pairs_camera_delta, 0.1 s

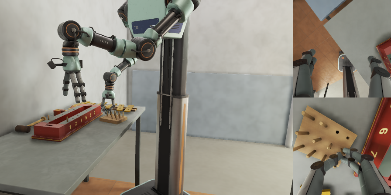R -268 93 1540, -10 99 14, -99 -8 -10, 0, tips 0 -7 145, 12 10 147, -12 3 145. L -280 -8 847, -2 98 20, -64 -17 75, 126, tips 0 75 145, 12 -74 147, -12 -74 147. Base. Camera 1222, 2 -98 -20

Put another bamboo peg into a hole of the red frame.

R: thumb thumb_x=+0 thumb_y=+9 thumb_z=-4 index index_x=+0 index_y=-12 index_z=-5 middle middle_x=+0 middle_y=-3 middle_z=-1 | L: position x=+0 y=+0 z=+0 rotation rx=+0.1 ry=+0.0 rz=+0.0 | base forward=+0 left=+0 turn_left=+0.0
